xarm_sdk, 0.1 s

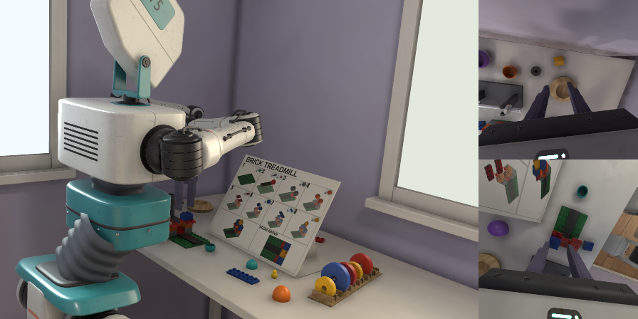R 386 148 104, 0 0 -100, -99 -16 0, 46. L 600 382 114, 0 0 -100, 97 22 0, 46. Base. Camera -641 -1097 584, 70 69 -19, 71 -70 7
right.set_servo_cartesian([386.0, 147.6, 103.6, -179.8, 0.0, -80.8])
right.set_gripper_position(305)
left.set_servo_cartesian([600.0, 382.1, 113.7, 180.0, -0.1, 102.9])
left.set_gripper_position(306)
base.move(0.0, 0.0, 0.0)

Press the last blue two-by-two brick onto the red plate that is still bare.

right.set_servo_cartesian([362.0, 145.9, 104.6, -179.9, -0.5, -60.8])
